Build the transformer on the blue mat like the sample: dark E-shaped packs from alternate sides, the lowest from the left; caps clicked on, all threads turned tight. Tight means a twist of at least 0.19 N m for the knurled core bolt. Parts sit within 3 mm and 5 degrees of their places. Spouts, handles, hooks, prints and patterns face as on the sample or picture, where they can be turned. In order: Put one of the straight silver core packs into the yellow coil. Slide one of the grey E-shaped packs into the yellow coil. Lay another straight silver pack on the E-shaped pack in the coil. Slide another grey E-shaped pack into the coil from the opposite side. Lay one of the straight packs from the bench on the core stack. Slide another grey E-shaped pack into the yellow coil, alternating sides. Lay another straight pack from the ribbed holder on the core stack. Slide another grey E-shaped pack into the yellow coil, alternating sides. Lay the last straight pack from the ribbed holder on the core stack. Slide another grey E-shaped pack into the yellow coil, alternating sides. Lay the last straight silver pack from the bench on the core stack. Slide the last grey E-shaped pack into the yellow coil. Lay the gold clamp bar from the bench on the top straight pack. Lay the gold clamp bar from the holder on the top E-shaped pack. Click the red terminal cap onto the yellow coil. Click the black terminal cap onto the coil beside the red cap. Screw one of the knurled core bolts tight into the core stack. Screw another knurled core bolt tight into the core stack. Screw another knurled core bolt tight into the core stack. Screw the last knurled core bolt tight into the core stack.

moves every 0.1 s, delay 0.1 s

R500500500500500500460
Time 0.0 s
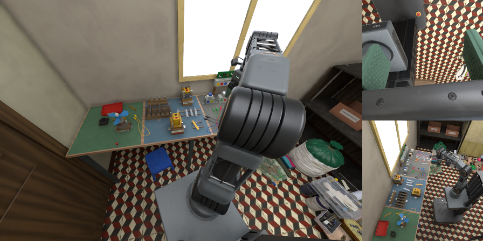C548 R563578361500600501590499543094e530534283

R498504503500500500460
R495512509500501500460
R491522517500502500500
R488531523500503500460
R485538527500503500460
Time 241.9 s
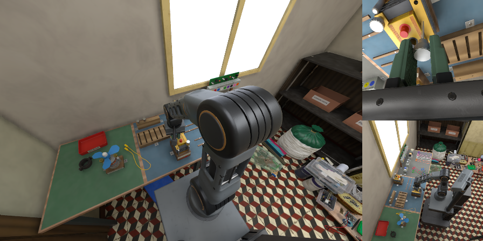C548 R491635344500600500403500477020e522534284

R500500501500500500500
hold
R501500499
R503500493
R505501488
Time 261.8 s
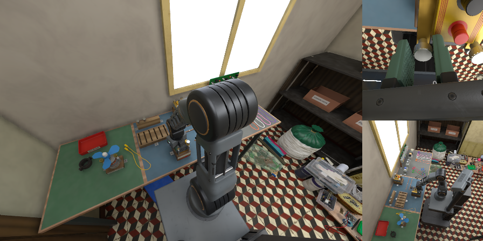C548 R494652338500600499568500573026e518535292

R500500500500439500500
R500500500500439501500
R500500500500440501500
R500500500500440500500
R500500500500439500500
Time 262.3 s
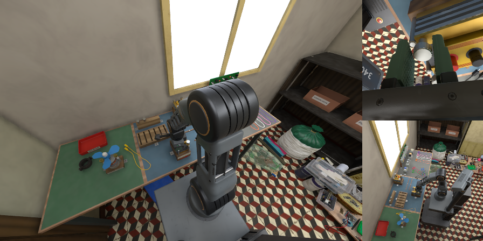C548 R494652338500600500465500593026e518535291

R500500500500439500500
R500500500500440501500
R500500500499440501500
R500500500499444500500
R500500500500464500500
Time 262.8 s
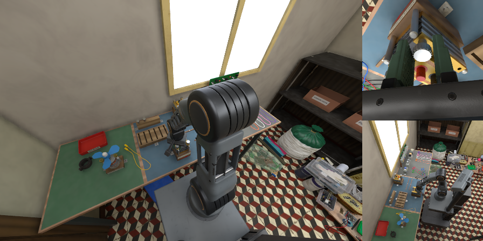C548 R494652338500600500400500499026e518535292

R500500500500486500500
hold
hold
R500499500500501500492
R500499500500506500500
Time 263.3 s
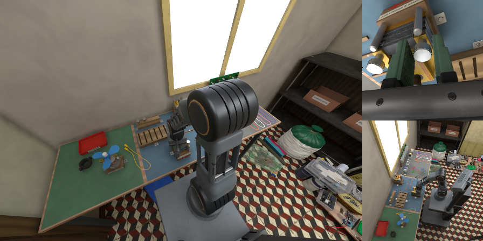C548 R494652338500600500403500477026e518535292

R500500500501526500500
R500500501501548500500
R500500500500558500500
R500500500500560500500
R500500500500561499500
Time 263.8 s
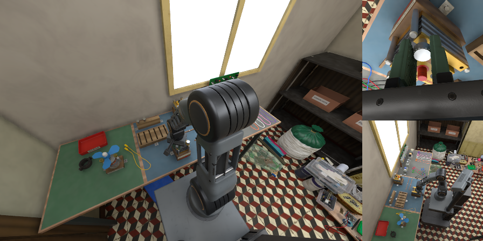C548 R494652338500600500406500535020e518535291

R500500500500561499500
R500500500500561499500
R500500500500561500500
R500500500500560500500
R500500500500560499500
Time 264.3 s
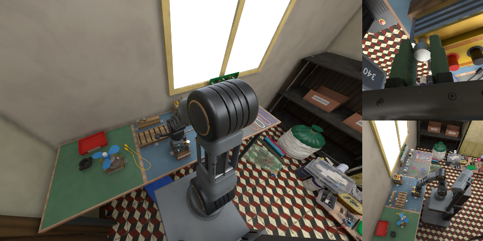C548 R494652338500600500491500600020e518535291

R500500500500561499500
R500500500500561499500
R500500500500561500500
R500500500500561500500
R500500500500560499500
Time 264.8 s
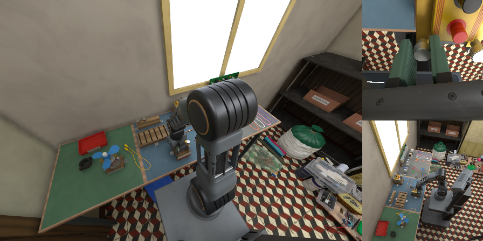C548 R494652338500600499585500552020e518535292

R500500500500560499500
R500500500500561499500
R500499500500561499500
R500499500500560499500
R500499500501560499500
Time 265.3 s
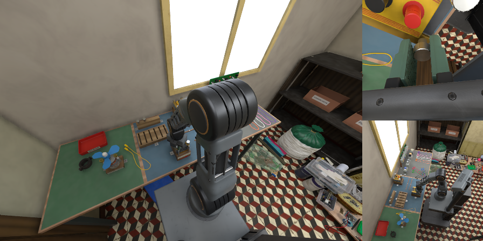C548 R494652338500600499585499447020e518535292

R500499500501561499500
R500499500500561499500
R500499500500561500500
R500499500500561499500
R500499500500560499500
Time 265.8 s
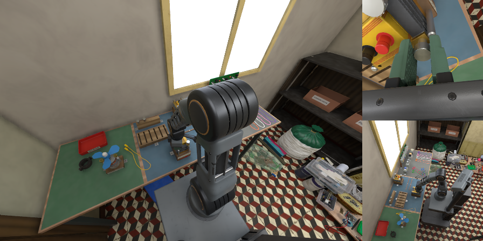C548 R494652338499600499490499401020e518535292

R500499500500556499500
R500499500500536500500
R500499500500514500497
hold
hold
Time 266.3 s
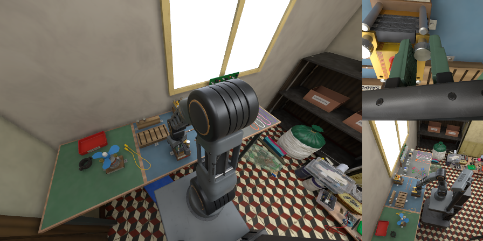C548 R494652338499600500424499435020e518535291

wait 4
R500499500500500500506
R500499500500499500500
R500499500500498500500
R500500500500493500500
R500500500500474500500
R500500500500453501500
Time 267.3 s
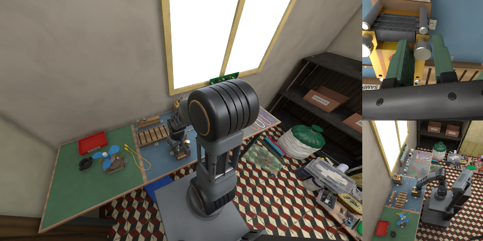C548 R494652338500600500427499432026e518535291

R500500500500442501500
R500500500500440500500
R500500500500441500500
R500500500500441501500
R500500500499440501500
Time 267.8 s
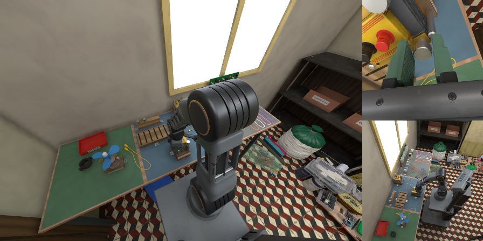C548 R494651338500600500516500401026e518535291

R500500500499444500500
R500500500500465500500
R500500500500487500500
hold
R500500500
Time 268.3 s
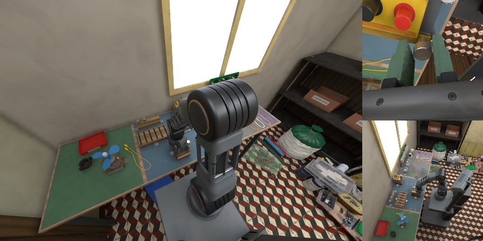C548 R494652338500600499579499439026e518535292

R500500500500500500474
hold
R500500500
hold
hold
hold
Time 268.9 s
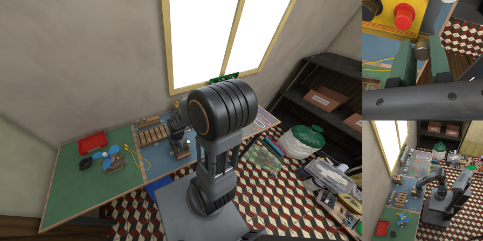C548 R494652338500600499580499440019e518535292

R500500500500505500500
R500500500500525500500
R500500500500547500500
R500500500501559500500
R498500500500561499500
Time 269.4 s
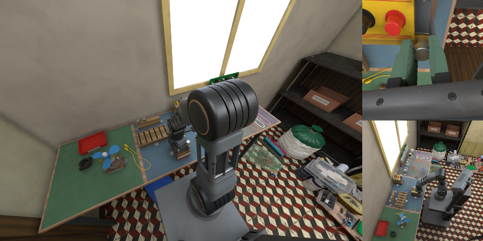C548 R494652338499600499554500416018e518535292

R498500500500561499500
R498500500500561499500
R499500500500562500500
R499500500500558500500
R499500500500538500500
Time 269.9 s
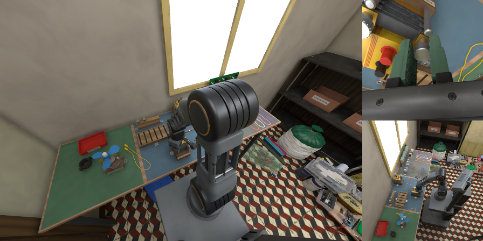C548 R494652338500600500449500414019e518535291

hold
hold
hold
R499500500500501500510
R499500500500500500507
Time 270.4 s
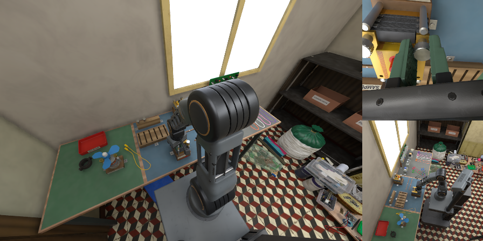C548 R494652338500600500424500435019e518535291

R500500500500499500500
R500500500500494500500
R500500500499473500500
R500500500499452501500
R500500500500443501500
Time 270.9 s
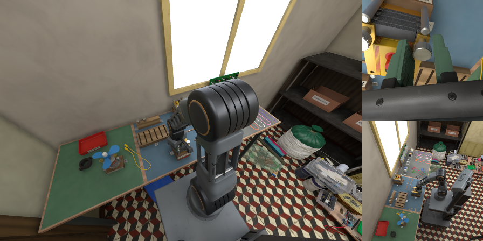C548 R494652338500600499444499417026e518535292

R500500500500441501500
R500500500500440500500
R500500500500440500500
R500500500500440501500
R500500500499445501500
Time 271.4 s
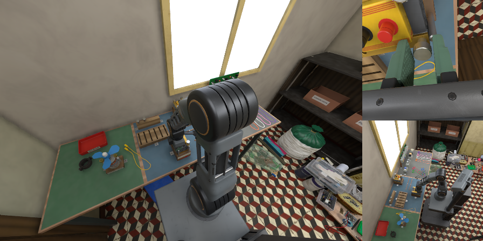C548 R494652338500600499548499412026e518535292

R500500500500465500500
R500500500500487500500
hold
hold
R500500500500500500474
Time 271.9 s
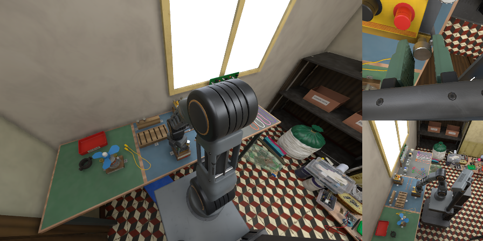C548 R494652338500600499579499439026e518535292

hold
hold
hold
hold
hold
R500500500500504500500
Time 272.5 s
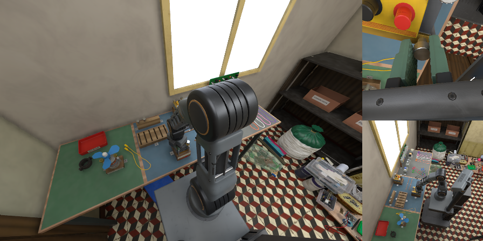C548 R494652338500600499579499439019e518535292

R500500501500525500500
R500500501500548499500
R500500500500560499500
R500500500500562499500
R500499500500563499500
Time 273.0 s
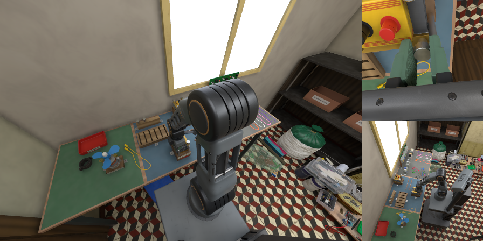C548 R494652338500600500536500407019e518535292

R500500500499563499500
R500500500500563500500
R500500500499559500500
R500500500499539500500
hold
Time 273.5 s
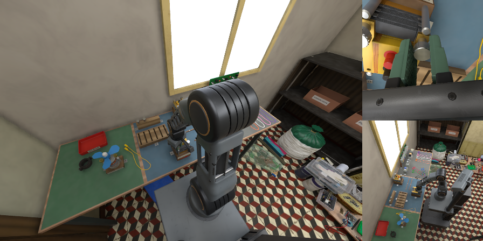C548 R494652338499600500433500426020e518535291

hold
hold
R500500500500502500510
hold
hold
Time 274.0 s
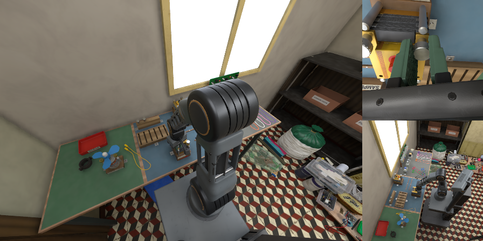C548 R494652338500600500424500435018e518535291

hold
hold
hold
hold
hold
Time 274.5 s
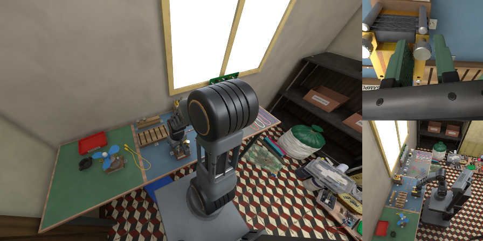C548 R494652338499600500423500436028e518535292

R500491500500499500508
R498482502500497500500
R490479510500487500500
R482483519500476499500
R476492525500469499500
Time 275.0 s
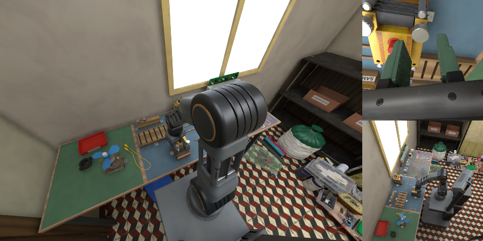C548 R491645341500600500433500426036e519535288

R474502526500466499500
R474507527501466499500
R474508527501466500500
R475507526501466500500
R475507526501466500500
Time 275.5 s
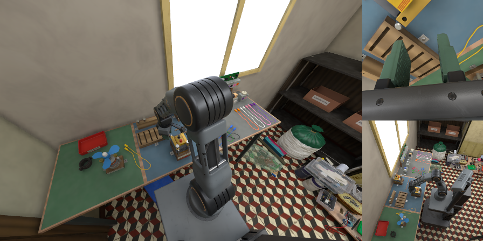C548 R476646356501600502494502400036e509540302

R474507527501466499500
R474508527501466499500
R474508526501466500500
R474507526501466500500
R474507527501466499500
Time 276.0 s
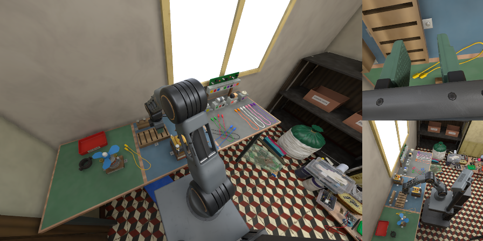C548 R463650369501600504549503413036e501547312

R474507527501466499500
R474508526501466500500
R474507526500466500500
R474507527501466499500
R474508527501466499500
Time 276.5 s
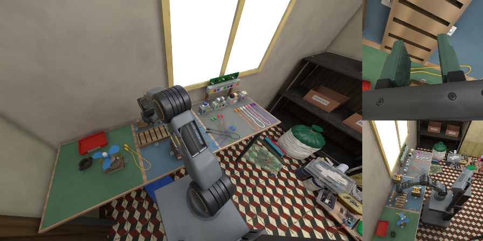C548 R449654383500600505591502459036e492558322

R474508526501466500500
R474507526501466500500
R474507526501467500500
R475507525501468499500
R480506520501473499500
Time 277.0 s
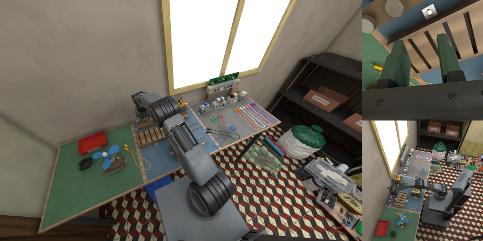C548 R435658396498600506598501519036e484574330

R485504515501480500500
R491502509500489501500
hold
hold
hold
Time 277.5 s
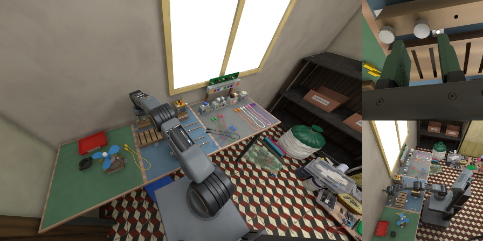C548 R429660402497600506590500543036e481587334

hold
R499504503501500500495
R498509506
R497514508
R497516508
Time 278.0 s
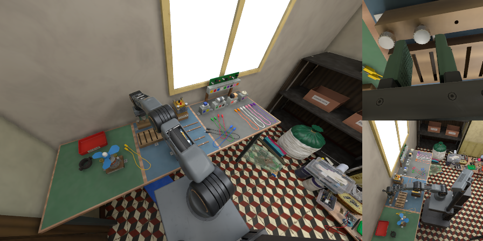C548 R429662403497600507590500543031e480589335

R498515505
R499512501
R500506500
hold
hold
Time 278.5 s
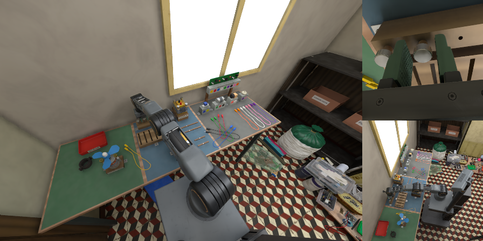C548 R428668405497600507590500543031e479597337

R500500500
R500500500501500500496
hold
R500500500500500500500
R500500500
hold
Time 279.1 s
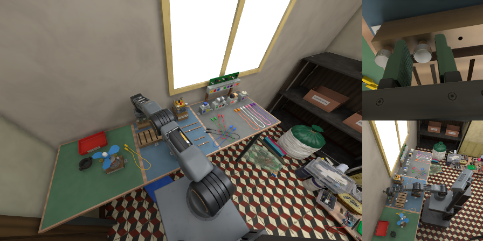C548 R428668405497600507590500543028e479596337

R500499500500500500496
hold
R500500500500500500496
hold
R500500500500500500496
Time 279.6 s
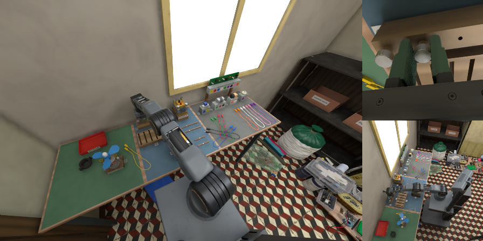C548 R428668405497600507590500543020e479596337

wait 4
R500491500
R500481500
R500468500
R501462499
R505458495500497500500
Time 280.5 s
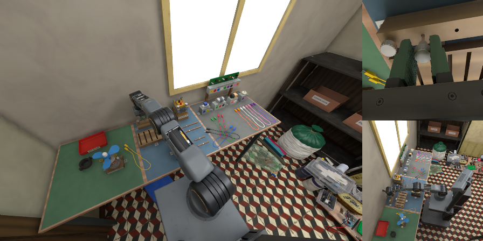C548 R428660405497600507590500543020e480593336

R510461489500492500500
R519472485500481500500
R527485483500472500500
R531492483500467500500
R531492483499466500500
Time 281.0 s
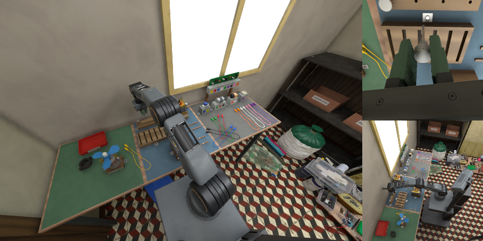C548 R435644399495600507576499565020e486572330

R531493482499466499500
R531494482500466499500
R531493482500466500500
R531493483500466500500
R531493483500466500500
